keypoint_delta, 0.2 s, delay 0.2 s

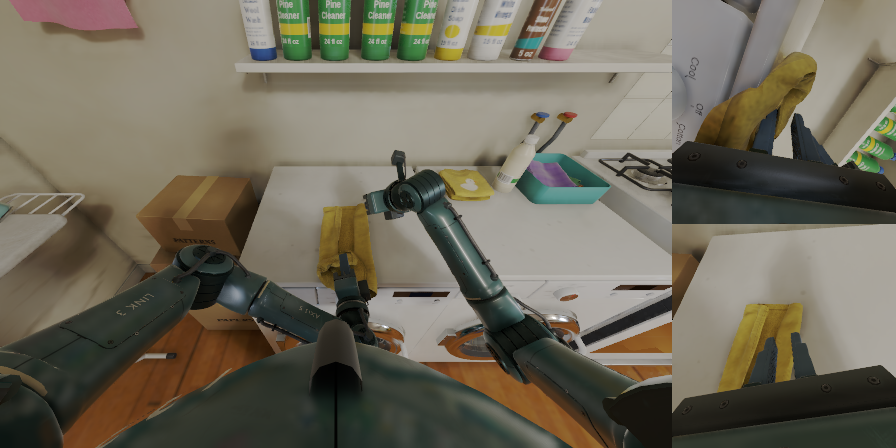R 100 386 463, -25 70 67, 94 1 34, 19. L 23 478 339, -8 13 99, -23 -97 11, 20. Base. Head 0 45. Camera 1359, 0 71 71, 100 0 0

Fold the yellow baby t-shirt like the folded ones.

L500498497500501501500501501 B500500500
